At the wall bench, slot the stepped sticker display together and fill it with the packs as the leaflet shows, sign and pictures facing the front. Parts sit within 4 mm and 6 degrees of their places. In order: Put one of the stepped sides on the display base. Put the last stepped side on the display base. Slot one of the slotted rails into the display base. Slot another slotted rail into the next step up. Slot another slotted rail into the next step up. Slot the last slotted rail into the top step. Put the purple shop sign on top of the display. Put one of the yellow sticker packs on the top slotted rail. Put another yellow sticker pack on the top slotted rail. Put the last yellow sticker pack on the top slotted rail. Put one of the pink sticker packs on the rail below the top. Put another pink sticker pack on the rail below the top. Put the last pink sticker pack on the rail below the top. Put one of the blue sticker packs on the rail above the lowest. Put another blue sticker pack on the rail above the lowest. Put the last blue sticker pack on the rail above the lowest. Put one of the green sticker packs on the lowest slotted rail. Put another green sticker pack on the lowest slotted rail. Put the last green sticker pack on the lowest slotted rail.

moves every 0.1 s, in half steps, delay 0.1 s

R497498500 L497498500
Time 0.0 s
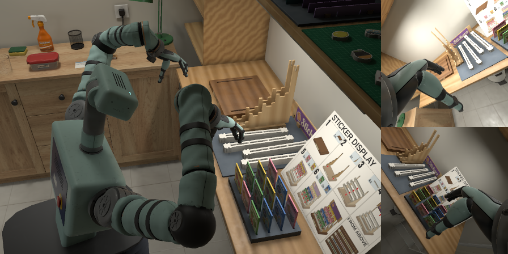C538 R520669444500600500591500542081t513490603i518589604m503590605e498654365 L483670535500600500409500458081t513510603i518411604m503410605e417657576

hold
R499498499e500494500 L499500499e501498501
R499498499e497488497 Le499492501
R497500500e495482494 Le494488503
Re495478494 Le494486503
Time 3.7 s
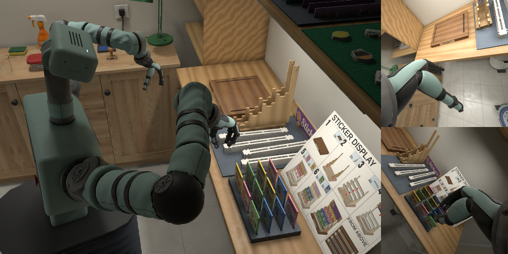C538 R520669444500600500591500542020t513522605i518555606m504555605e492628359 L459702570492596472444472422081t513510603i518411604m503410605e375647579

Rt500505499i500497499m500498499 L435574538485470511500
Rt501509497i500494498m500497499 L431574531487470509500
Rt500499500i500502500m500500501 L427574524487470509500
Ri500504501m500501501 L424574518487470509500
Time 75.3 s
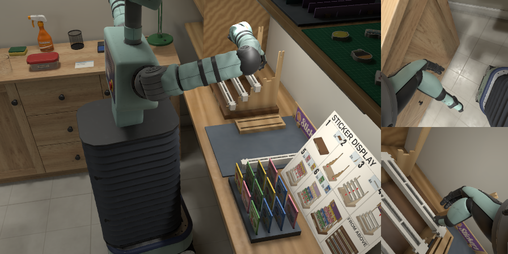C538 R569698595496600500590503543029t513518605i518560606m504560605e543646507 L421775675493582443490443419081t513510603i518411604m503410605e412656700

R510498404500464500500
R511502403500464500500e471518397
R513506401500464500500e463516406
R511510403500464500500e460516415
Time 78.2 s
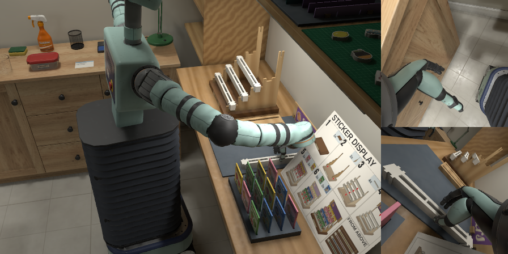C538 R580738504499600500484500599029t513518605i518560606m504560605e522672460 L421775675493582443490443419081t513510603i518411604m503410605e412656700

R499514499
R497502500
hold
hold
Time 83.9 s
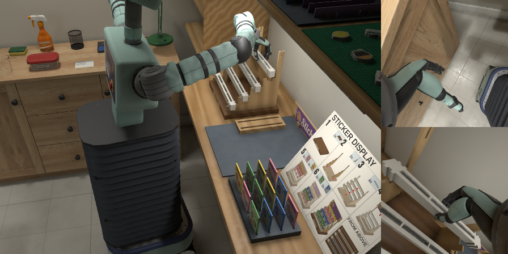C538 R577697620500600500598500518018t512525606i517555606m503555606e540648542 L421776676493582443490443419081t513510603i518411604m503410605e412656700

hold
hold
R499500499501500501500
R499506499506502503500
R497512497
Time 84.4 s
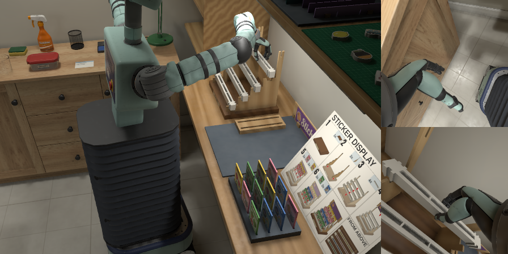C538 R577698621498600501599501517018t512525606i517555606m503555606e541649542 L421776676493582443490443419081t513510603i518411604m503410605e412656700

R497516497
R499518496501500501500
R499516496
R499508499
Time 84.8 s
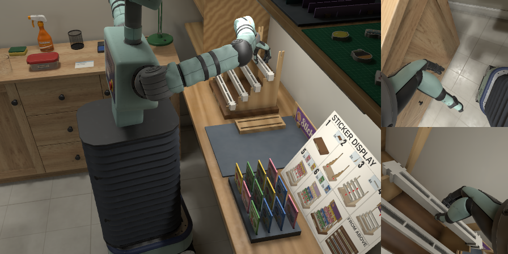C538 R577703620498600502599502517018t512524606i517555606m503555606e541651541 L421776676493582443490443419081t513510603i518411604m503410605e412656700

R499500499
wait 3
Rt499501499i500497499m500497499
Rt500501500i500500501m500499500
Rt500499500i500501500m500501500
R497498497t500499500i500502500m500502500
Rt500499500i500503500m500503500
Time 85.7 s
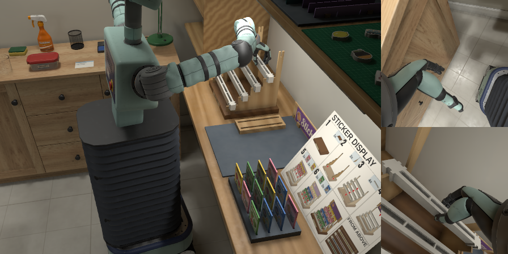C538 R577703621498600502599502517022t512522606i517556607m503556606e541651541 L421776676493582443490443419081t513510603i518411604m503410605e412656700

Rt500498500i500503500m500503500
Rt500494499i500505499m500506499
Rt500496499i500503499m500503499
Rm500501499
Rt501500500i500500499m500499500
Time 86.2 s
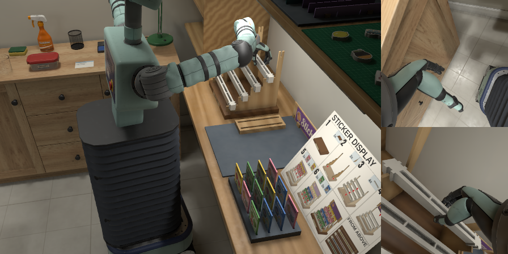C538 R577703621497600502599502517030t512518605i517560606m503561606e541652541 L421776676493582443490443419081t513510603i518411604m503410605e412656700

Rt501501500i500499500
hold
R497490497
R497478497
R497466494
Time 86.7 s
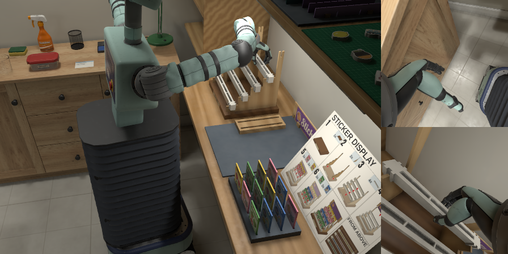C538 R577702621497600503599502517029t513519605i517560606m503560606e541651541 L421776676493582443490443419081t513510603i518411604m503410605e412656700

R496458490
R486460472503500500500
R470464446507500502500
R468470418513500502500
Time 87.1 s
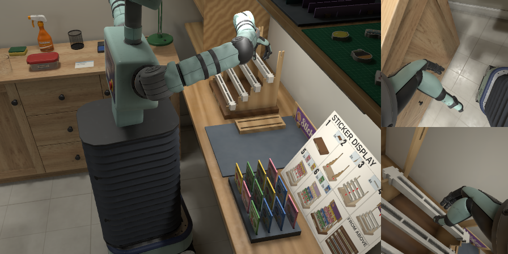C538 R575694617498600504599502517029t513519605i517560606m503560606e541647538 L421776676493582443490443419081t513510603i518411604m503410605e412656700

R476482397520500504500
R494494389522500504500
R513504390524500505500
R530514394522500507500
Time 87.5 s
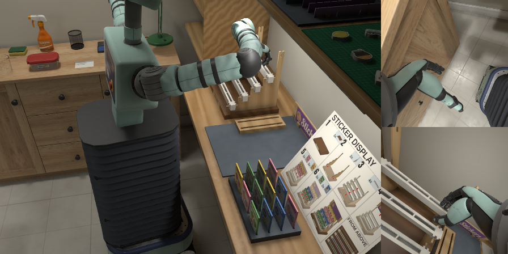C538 R573692593496597522599501517029t513519605i517560606m503560606e543646504 L421775675493582443490443419081t513510603i518411604m503410605e412656700

R543522399521500505500e475532387
R552528406522500504500
R559530411525500504500
R562532414525500504500
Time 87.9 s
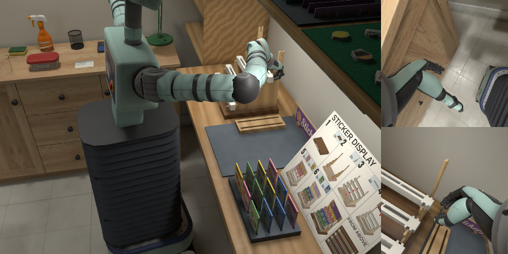C538 R582697575493593536598501517029t513519605i517560606m503560606e539652486 L421776675493582443490443419081t513510603i518411604m503410605e412656700

R566536418524500502500
R570538422524500502500
R570538425524500502500
R573538428520500501500
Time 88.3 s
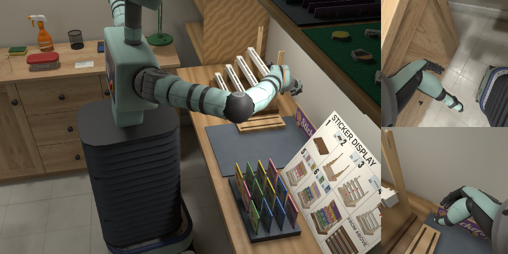C538 R599706556489583555598501518029t513519605i517560606m503560606e532663472 L421775675493582443490443419081t513510603i518411604m503410605e412656700

R575538431514500501500
R569540439508502500500
R559544449
R541540465
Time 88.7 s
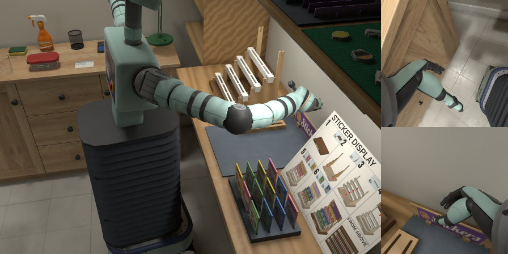C538 R615716543489578561598501518029t513519605i517560606m503560606e534673475 L421775675493582443490443419081t513510603i518411604m503410605e412656700

R518534484
R502522496
hold
hold
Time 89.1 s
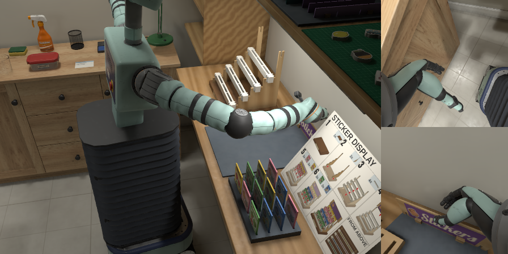C538 R618721541489579561598500517029t513519605i517560606m503560606e535678476 L421775675493582443490443419081t513510603i518411604m503410605e412656700

hold
hold
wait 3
R497496503
hold
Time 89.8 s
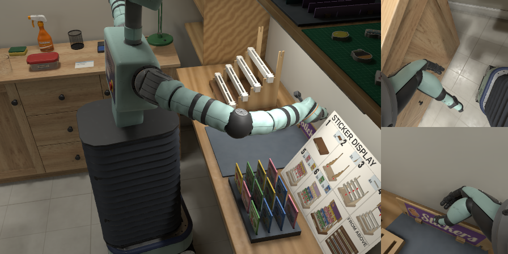C538 R618721541489579561598500517029t513519605i517560606m503560606e535677476 L421775675493582443490443419081t513510603i518411604m503410605e412656700

hold
hold
R499514499t500507500i500494500m500494500
R499530499
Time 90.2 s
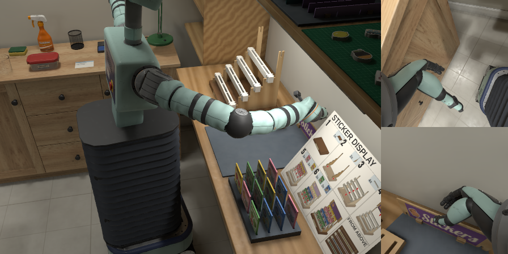C538 R618723542489579561598500517026t513520605i517558606m503559606e535678477 L421775675493582443490443419081t513510603i518411604m503410605e412656700

R499534499i500494500m500494500
R499530499t500505499i500496499m500498499
R499516499t500501500i500499500m500498500
R497504500
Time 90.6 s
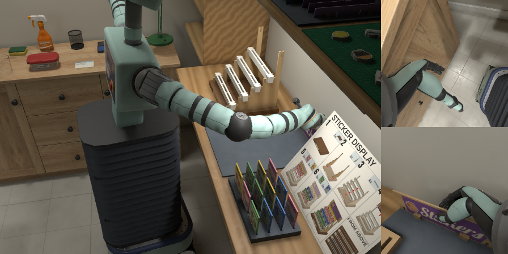C538 R618729541489579561598500517014t513527605i517552605m503553605e535682478 L421775675493582443490443419081t513510603i518411604m503410605e412656700

R497498500499498499500
hold
hold
Rt500505500i500497500m500497500
Rt500506499i501497500
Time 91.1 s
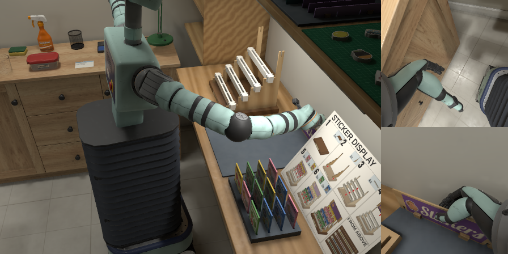C538 R618729542489579560598500518015t513526605i517553606m503552606e535682478 L421775675493582443490443419081t513510603i518411604m503410605e412656700

Rt500506499m500497500
Rt501506499i500496499m500497500
Rm500497500
Ri500496500m500497500
